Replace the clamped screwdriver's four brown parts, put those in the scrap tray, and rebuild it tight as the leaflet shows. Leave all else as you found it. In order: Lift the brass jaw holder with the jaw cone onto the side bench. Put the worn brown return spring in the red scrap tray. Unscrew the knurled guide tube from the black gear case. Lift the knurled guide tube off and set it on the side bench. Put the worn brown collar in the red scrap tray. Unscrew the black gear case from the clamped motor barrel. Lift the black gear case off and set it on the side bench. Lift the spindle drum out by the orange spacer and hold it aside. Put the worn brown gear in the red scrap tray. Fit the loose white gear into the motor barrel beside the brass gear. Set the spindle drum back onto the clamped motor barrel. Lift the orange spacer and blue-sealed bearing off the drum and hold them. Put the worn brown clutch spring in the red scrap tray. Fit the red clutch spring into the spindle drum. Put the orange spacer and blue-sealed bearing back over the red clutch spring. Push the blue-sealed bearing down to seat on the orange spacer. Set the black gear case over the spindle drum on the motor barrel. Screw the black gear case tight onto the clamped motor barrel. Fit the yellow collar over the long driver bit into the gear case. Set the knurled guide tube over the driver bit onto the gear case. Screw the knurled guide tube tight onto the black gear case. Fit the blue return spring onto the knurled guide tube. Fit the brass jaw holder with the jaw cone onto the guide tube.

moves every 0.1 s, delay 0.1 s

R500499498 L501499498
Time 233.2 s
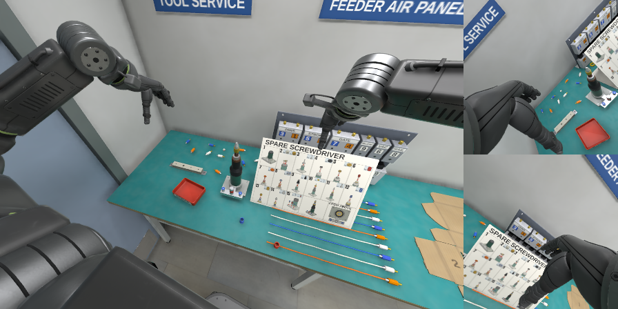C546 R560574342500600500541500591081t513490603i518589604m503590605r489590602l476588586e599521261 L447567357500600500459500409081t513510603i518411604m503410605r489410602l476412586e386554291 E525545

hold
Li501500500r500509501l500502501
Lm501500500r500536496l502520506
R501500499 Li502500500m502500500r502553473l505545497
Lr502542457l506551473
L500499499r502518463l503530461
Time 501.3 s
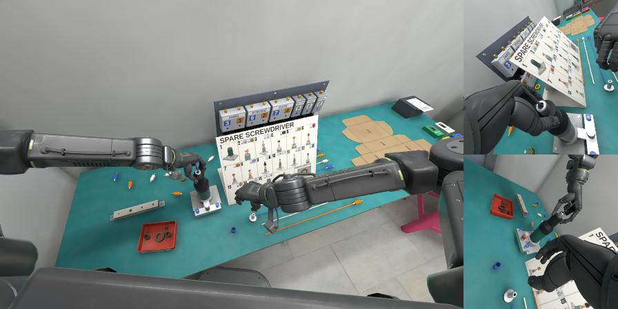C552 R511635303500600500417500556031t513518605i520561605m505561605r492534556l482533550e601563290 L470629327514598486443497418027t525482604i518440605m503445604r491464547l482465542e387553287 E504552

Li500522493
Lt487459480i499521493
L502499498499502500500t493478494i500510498m501506498
L503498496498501500500t499500500i499500500m500499500
L504498495497498500500t499501500i500499500
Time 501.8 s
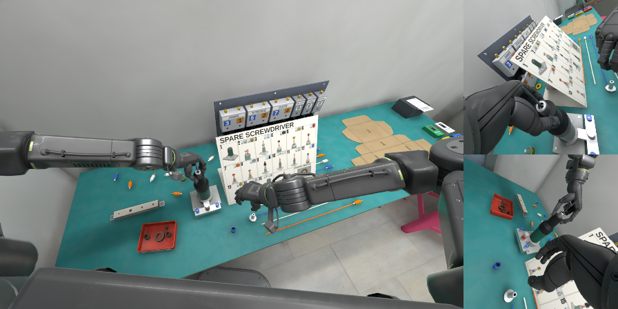C552 R511635303500600500417500556031t513518605i520561605m505561605r492534556l482533550e601563290 L469629327515598486444497417027t527482604i519440605m503445604r491464547l482465542e387553287 E504552

L504498495498494500500t497501500i500498500m500498500
L503498495498491500500t498501500i500498500m500497500
L502498496499489500500t499503500i500497500m500496500
L502498497500490500500t494509500i500492500m501489501r500501503l500501501
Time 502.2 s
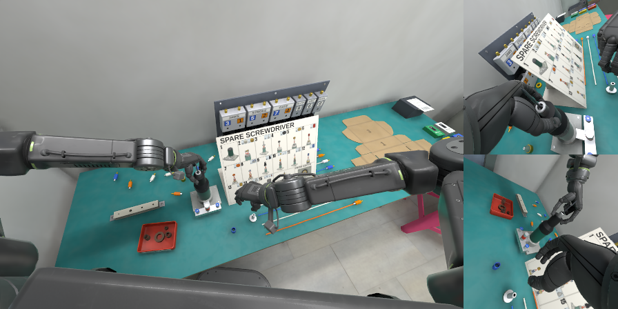C553 R512635303500600500417500556031t513518605i520561605m505561605r492534556l482533550e601563290 L470629326515598485448495415032t526485604i519437605m503443604r491464547l482465542e388554287 E504552

Lt491508500i501491500m501486501l500502504
Lt491504500i501495500m502489500r501502504l500501503
Lt493500500i501500500m502497500r500501505l501501505
Lm501501500
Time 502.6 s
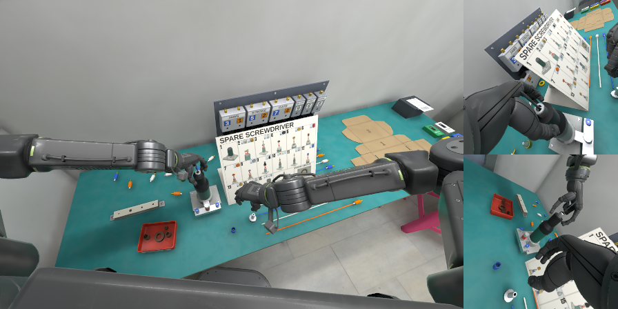C552 R511635303500600500417500556031t513518605i520561605m505561605r492534556l482533550e601563290 L470628326517598486456495411051t516492604i519429605m504428605r492466551l482467546e387555287 E504552

hold
Lt499500500r500500502l500500501
L500496499500499500500l500500501
L500490499500497500500
L500478499500496500500
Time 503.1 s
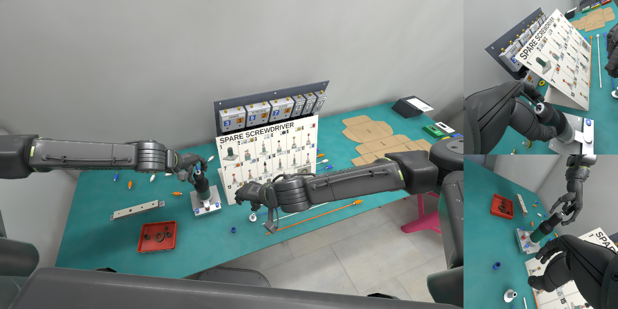C552 R511635303500600500417500556031t513518605i520561605m505561605r492534556l482533550e601563290 L470628326517598486456495410049t513491604i520430605m505430605r491466555l482468549e387555286 E504552

L500465499
L500453499e495476493
L500447499
L498450500501502501500
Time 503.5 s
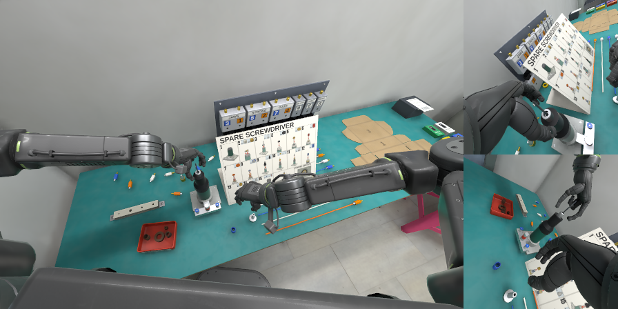C552 R511635303500600500417500556031t513518605i520561605m505561605r492534556l482533550e601563290 L470617326517598487459495409049t513491604i520430605m505430605r491466556l482468550e385549284 E504552

L495459502502505504500
L484476507506509509500
L470494513510514514500
L457512518515519519500
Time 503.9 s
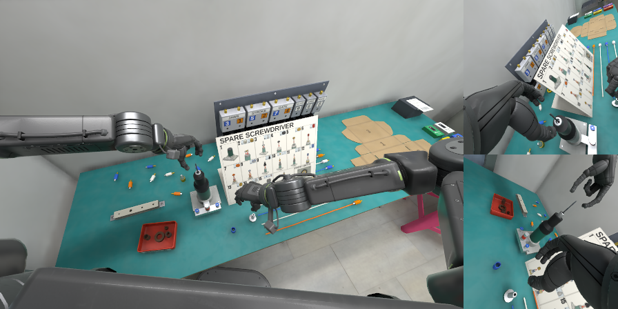C552 R511635303500600500417500556031t513518605i520561605m505561605r492534556l482533550e601563290 L467606328511599490454496411049t513491604i520430605m505430605r491466556l482468550e383545281 E504552

L449526520519523522500
L447537520522525522500
L449545519524525522500
L453553517526525520500t499500500
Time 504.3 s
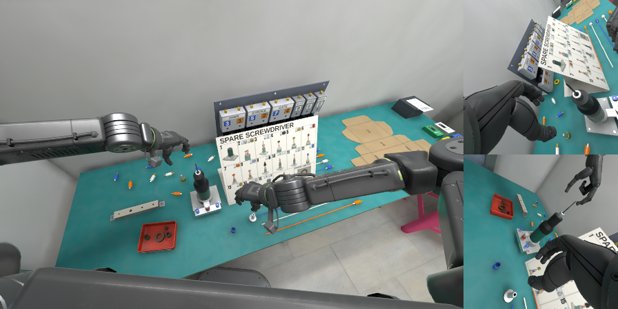C552 R511635303500600500417500556031t513518605i520561605m505561605r492534556l482533550e601563290 L454612334492599506437500422049t513491604i520430605m505430605r491466556l482468550e380547276 E504552

L459558514527525519500
L468556508525523515500
L479550503521519512500
L489536498514513508500
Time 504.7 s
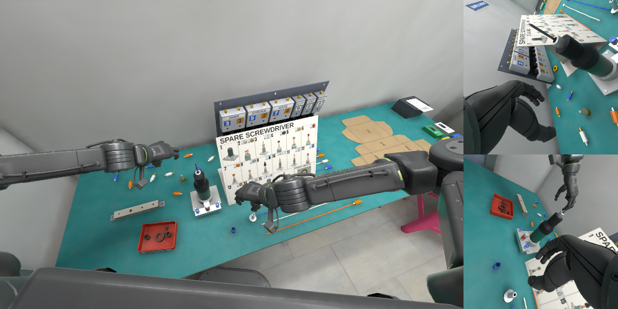C552 R511635303500600500417500556031t513518605i520561605m505561605r492534556l482533550e601563290 L439629341478590537419504442049t513491604i520430605m505430605r491466556l482468550e378555271 E504552

L496521497508508504500
hold
hold
L501500499
